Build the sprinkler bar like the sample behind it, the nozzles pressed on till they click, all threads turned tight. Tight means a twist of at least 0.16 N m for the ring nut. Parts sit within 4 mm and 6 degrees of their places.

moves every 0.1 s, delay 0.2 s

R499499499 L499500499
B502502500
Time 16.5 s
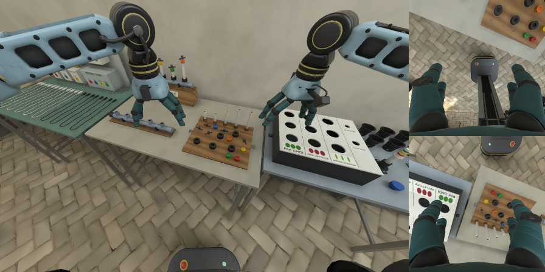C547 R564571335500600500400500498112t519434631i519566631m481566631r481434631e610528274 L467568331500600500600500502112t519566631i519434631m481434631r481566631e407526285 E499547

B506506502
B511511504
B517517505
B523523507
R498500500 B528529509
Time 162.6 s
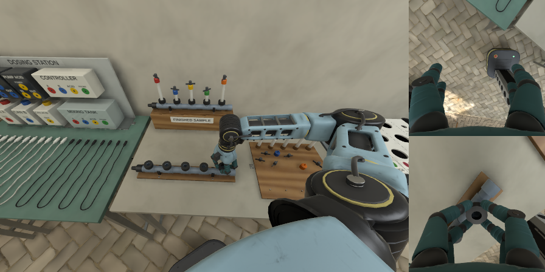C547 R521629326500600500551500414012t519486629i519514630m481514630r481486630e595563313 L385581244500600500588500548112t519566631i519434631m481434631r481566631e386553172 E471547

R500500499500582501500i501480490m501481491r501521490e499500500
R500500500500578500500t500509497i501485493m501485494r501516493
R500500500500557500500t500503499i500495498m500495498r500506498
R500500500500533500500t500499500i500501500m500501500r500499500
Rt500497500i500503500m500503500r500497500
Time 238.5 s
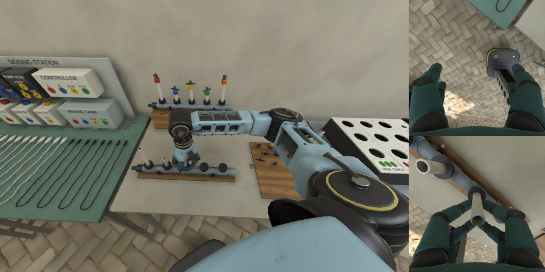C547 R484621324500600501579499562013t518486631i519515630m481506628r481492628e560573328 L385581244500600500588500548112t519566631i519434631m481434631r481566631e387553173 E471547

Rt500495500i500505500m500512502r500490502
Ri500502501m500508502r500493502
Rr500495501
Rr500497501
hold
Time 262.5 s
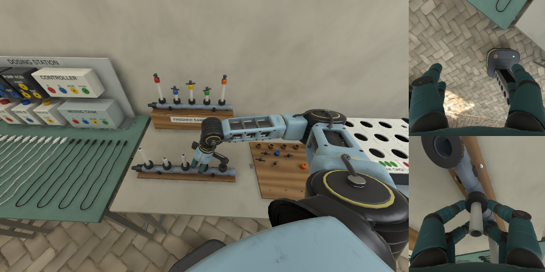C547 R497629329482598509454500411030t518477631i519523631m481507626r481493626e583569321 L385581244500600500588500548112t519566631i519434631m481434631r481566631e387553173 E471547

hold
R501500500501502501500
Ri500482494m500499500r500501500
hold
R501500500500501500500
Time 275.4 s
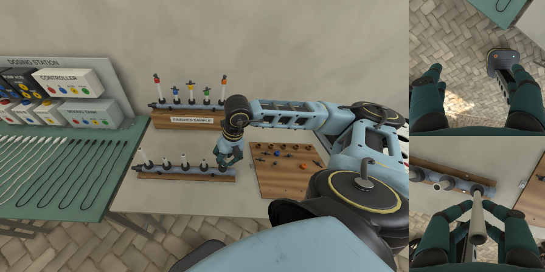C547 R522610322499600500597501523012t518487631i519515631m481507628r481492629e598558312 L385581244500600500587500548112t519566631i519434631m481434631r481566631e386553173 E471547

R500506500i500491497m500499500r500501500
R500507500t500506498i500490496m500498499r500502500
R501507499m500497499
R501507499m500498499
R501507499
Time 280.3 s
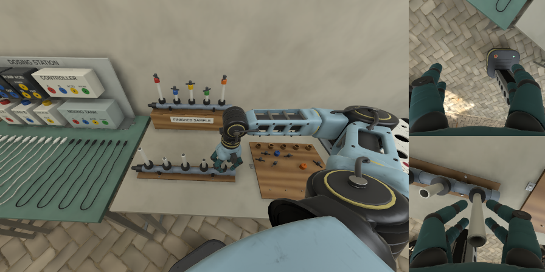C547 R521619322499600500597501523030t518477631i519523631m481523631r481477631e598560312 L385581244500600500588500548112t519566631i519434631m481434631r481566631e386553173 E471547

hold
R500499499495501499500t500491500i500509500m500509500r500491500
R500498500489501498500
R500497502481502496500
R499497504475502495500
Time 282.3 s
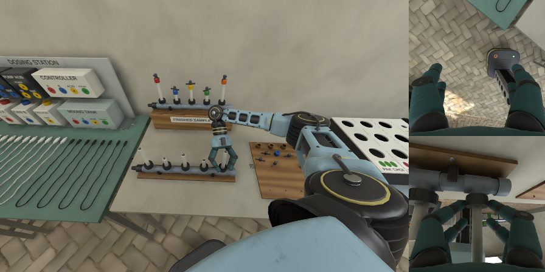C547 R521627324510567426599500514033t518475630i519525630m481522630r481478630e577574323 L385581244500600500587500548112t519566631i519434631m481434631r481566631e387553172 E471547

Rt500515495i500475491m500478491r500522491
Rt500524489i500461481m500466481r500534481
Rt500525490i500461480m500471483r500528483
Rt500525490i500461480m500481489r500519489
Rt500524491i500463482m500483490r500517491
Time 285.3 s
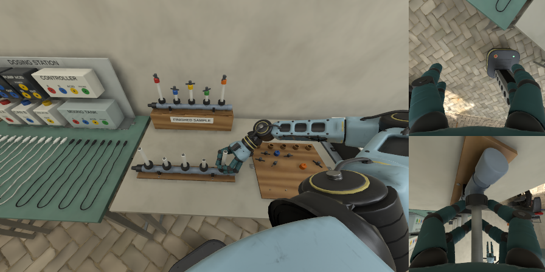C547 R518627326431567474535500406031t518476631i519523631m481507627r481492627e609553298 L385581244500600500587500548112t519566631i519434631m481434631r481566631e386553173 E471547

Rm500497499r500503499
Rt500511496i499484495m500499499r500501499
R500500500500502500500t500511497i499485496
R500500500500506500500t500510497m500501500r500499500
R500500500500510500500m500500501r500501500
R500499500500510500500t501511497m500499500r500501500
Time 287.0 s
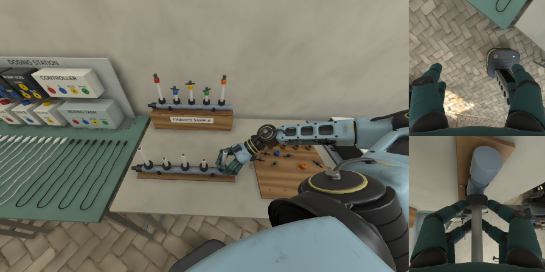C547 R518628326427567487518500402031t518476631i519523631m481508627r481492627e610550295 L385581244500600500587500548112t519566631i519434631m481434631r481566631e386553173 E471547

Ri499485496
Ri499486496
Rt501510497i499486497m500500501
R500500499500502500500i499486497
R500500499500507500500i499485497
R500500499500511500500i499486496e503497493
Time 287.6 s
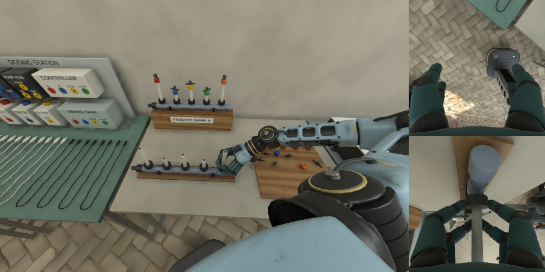C547 R518627326426567489514500401031t518476631i519524631m481508627r481492627e611549295 L385581244500600500587500548112t519566631i519434631m481434631r481566631e386553173 E471547

R500499499500510500500i499486496m500501500r500499500
Rt500509497i499487497
Ri499487497r500498500
R502500500t500510497i499487497r500499500
Rt500511497i499485496m500498500r500502500
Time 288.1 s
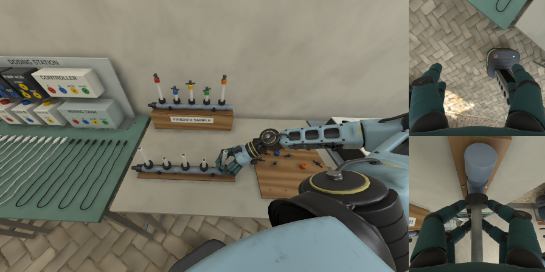C547 R518627326426567496505500400031t518476631i519524631m481508627r481491627e612547293 L385581244500600500587500548112t519566631i519434631m481434631r481566631e386553173 E471547

Ri499482495m500496499r500504499
R502500499501501500500t501512496i499482494
R502500500501504500500t501511496i498483495m500499499r500502499
R502500500500507500500t501510497i498485496r500499500
Ri498486496m500501500
Ri498486496
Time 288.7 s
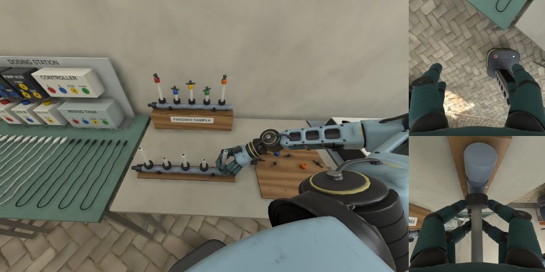C547 R518627326426567498503500400031t518477631i519524631m481507627r481493627e612547293 L385581244500600500587500548112t519566631i519434631m481434631r481566631e386553173 E471547

Ri498485496r500501500
Rt500511497i498485496m500499500
Ri498484496
Ri498485496
R501500499500500500500t501510497i498485496
Ri498485496
Ri498485496
Ri498485496
Rt500509498i499487497
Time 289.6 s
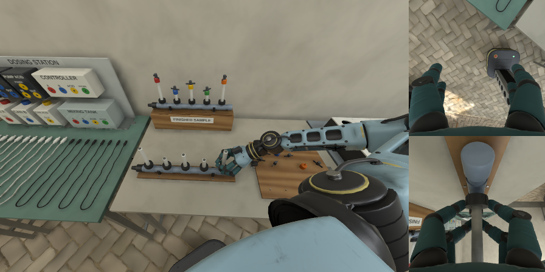C547 R518627326425567501499500400031t518477631i519523631m481507627r481492627e612547292 L385581244500600500588500548112t519566631i519434631m481434631r481566631e386553173 E471547

Rt500504499i499495499
Rt500499500i500501500m500501500r500499500
Rt500497500i500503500m500503500r500497500
Rt500496500i500505500m500505501r500495501
Rt500490500i500510500m500518503r500482503
Rt500493500i500507500m500519503r500482503
Rt500498500i500503500m500516502r500484502
Rm500510501r500491501
Ri500499500r500495501
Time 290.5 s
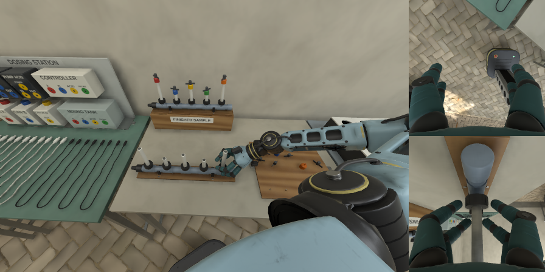C547 R518627326425567501499500400049t518467631i519532631m481521630r481479630e612546292 L385581244500600500587500548112t519566631i519434631m481434631r481566631e386553173 E471547

hold
hold
R506495499500501500500r500499500
R513490499r500499500
R526481499501499499500
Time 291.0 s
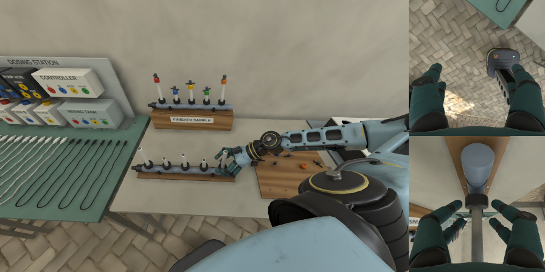C547 R518627326425567501499500400048t518468631i519532631m481531631r481469631e612547292 L385581244500600500587500548112t519566631i519434631m481434631r481566631e386553173 E471547

R538475497501496498500
R553479493501486494500
R566487489501475491500t500505500i500495500m500496501r500505500
R575495485502464487500t500507499i500489498m500490499r500510498
R580500484504457484500t500504500i500496500m500496500r500504500
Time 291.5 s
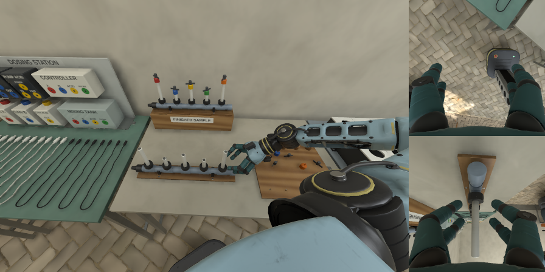C547 R531620325428570497505501400047t518469631i519532631m481531631r481469631e614539283 L385581244500600500587500548112t519566631i519434631m481434631r481566631e386553173 E471547

R581502482507452483500t500509498i500487497m500487497r500513497
R581504482509449482500t500500501i500502501m500502501r500498501e499491494
R582504481512446483500t500498501i500503501e499490490
R582504481515445484500m500506501e499486483
R582504480518444486500e498481473
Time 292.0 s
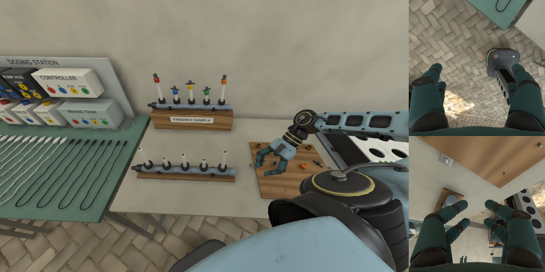C547 R559621319452582470555502416028t518477630i519521630m481521630r481479630e614534277 L385581244500600500587500548112t519566631i519434631m481434631r481566631e386553173 E471547

R582504479519443489500t500499499
R582505478520444492500
R583505479520445495500
R583505478520447498500
R583505478519450500500e492498444
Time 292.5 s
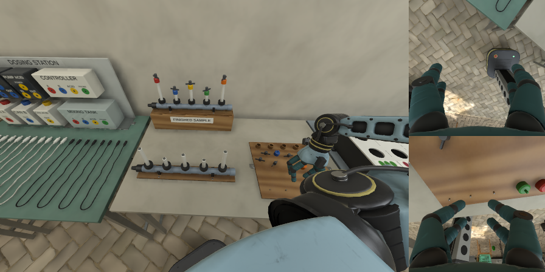C547 R592623311491595471597503477037t518473631i519526631m481526631r481474631e613527266 L385581244500600500587500548112t519566631i519434631m481434631r481566631e386553173 E471547

R578506479517456502500
R570508481514464502500
R554511485510474502500
R539512490506482501500e502512489
R522510494e502506498
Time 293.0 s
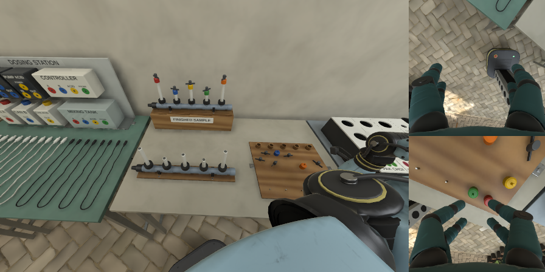C547 R625626304500600496590502544037t518473631i519526631m481526631r481473631e611526247 L385580244500600500587500548112t519566631i519434631m481434631r481566631e386553173 E471547

hold
R504502499
hold
hold
hold
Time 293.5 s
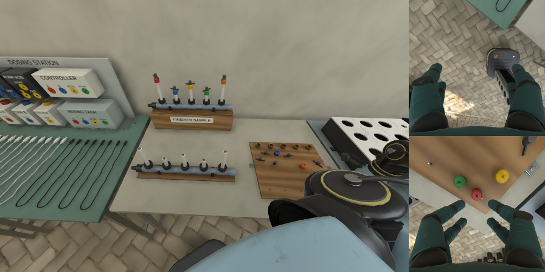C547 R633629302499600500584501554037t518473631i519526631m481526631r481473631e611530244 L385581244500600500587500548112t519566631i519434631m481434631r481566631e386553173 E471547

hold
hold
R499500500
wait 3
R500506500e501497507
R500513500e502496513
R500523500e505501518
R500528500
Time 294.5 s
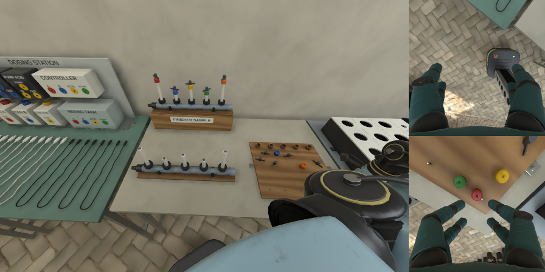C547 R633630302500600500584500554037t518473631i519526631m481526631r481473631e611529245 L385581244500600500588500548112t519566631i519434631m481434631r481566631e386553173 E471547

R500527500
R500521500
R499513500
hold
hold
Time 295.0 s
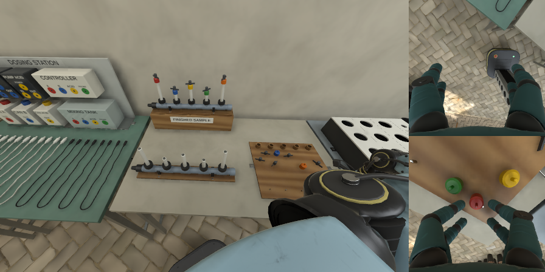C547 R633639302499600500584501554037t518473631i519526631m481526631r481473631e613531251 L385581244500600500587500548112t519566631i519434631m481434631r481566631e386553173 E471547

Rt500505500i500495500m500494500r500506500
R500500499t500510500m500490500
Rt500507500i500495500m500495500r500506500
Rt500504500i500495500m500495500r500506500
Rt501500500i500499500m500499500r500502500
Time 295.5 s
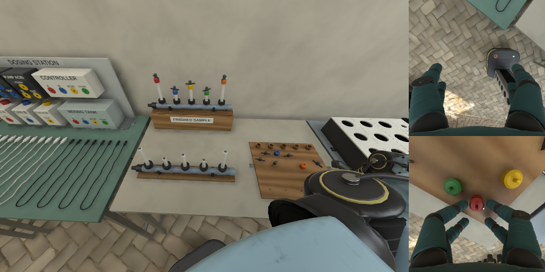C547 R633640302500600500584500554026t518480631i519522631m481520631r481478631e614532251 L385581244500600500587500548112t519566631i519434631m481434631r481566631e386553173 E471547

Rt500510496i500484494m500484494r500515494
Rt500519492i500471486m500472486r500528486
Rt500522489i500466481m500469482r500531482
Rt500520491i500469484m500482489r500518489
Rt500518493i500471486m500485492r500515492
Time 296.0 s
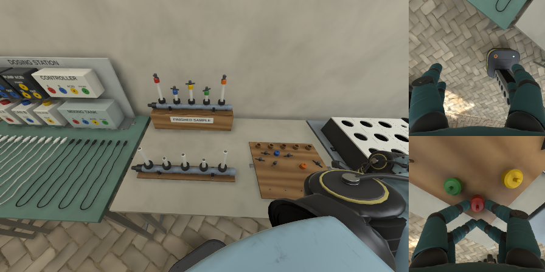C547 R633640302500600500584500554019t518483630i519519630m481506626r481493627e614532251 L385581244500600500587500548112t519566631i519434631m481434631r481566631e386553173 E471547

Rt500517494i500472487m500487493r500514493
Rt500516494i500474488m500488494r500512494
Rt500515494i500475489m500489495r500511494
Rt500513495i500478491m500491496r500509496
Rt500512496i500480492m500493497r500507497
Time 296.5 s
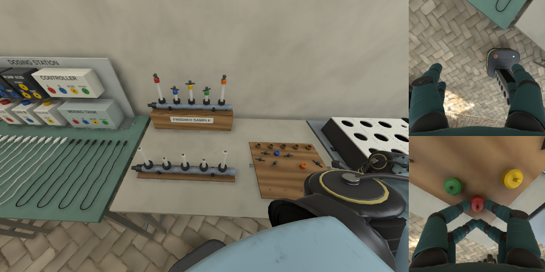C547 R633640302500600500584500554019t518484630i519519631m481505626r481494627e614532251 L385581244500600500587500548112t519566631i519434631m481434631r481566631e386553173 E471547

R500499500t500514495i500477490m500490495r500510495
R500492500t500522490i500466481m500480487r500521487
R498483501t500525488i500462478m500476484r500524484
R485469505501499500500t500525487i500461477m500475483r500525483
R468457510i500461476
R449456518500498500500
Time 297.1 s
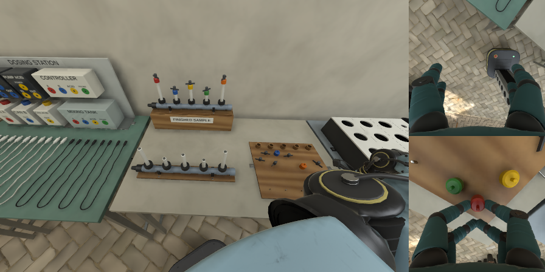C547 R632637302500600500584500554018t518484630i519519631m481504626r481494627e613531251 L385581244500600500587500548112t519566631i519434631m481434631r481566631e386553173 E471547

R434461525e490478503
R425468531499497501500e494484513
R422472535500497501500e498490521
R421475536500497501500e502495528
R420476537500497501500
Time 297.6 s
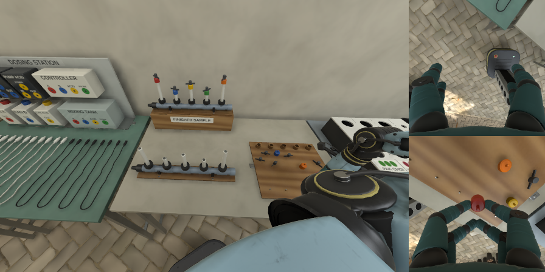C547 R611622311500600500583500556018t518485630i519519631m481504626r481494627e609521250 L385581244500600500587500548112t519566631i519434631m481434631r481566631e386553173 E471547

R420476536500497501500
R419475535500496501500
R418475533500496501500
R417475531501496501500
R416475527501496501500
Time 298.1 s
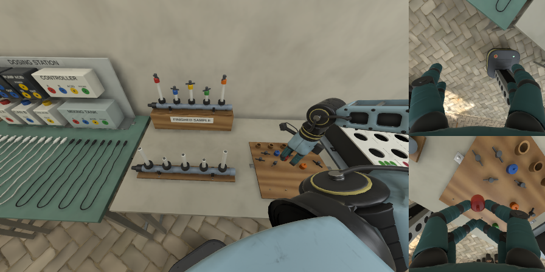C547 R583613324501600499580500559018t518485630i519519631m481504626r481494627e610521264 L385581244500600500588500548112t519566631i519434631m481434631r481566631e386553173 E471547

R415474523501497502500
R414474518500497502500
R414473514500497502500e471604585
R414474508500497502500e446610584
R413473504501497502500e426585577
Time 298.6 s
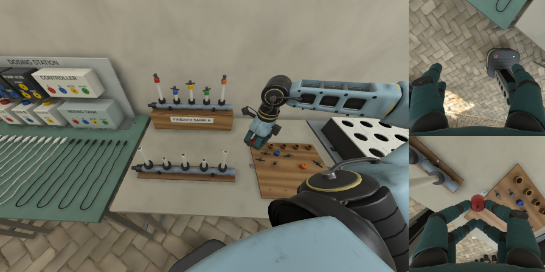C547 R547602336501600499576500565018t518485630i519519631m481504626r481494627e610537291 L385581244500600500588500548112t519566631i519434631m481434631r481566631e386553173 E471547

R411472499501496501500e416546568
R409471494501496500500e415511558
R410471489501496499500e417484548
R412472486502496499500e422468537
R414473484502496500500e424456527
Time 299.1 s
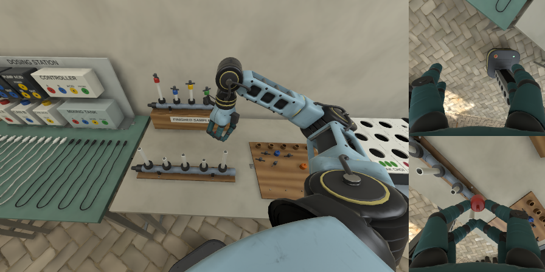C547 R516593337499600498574502567018t518485630i519519631m481504626r481494627e585566320 L385581244500600500587500548112t519566631i519434631m481434631r481566631e386553172 E471547

R414475482501496501500e425448517 Le500499500
R414478482501497501500e425448507
R414481483501497501500e423449497
R413489485e421463489
R415498487501498502500e420477482
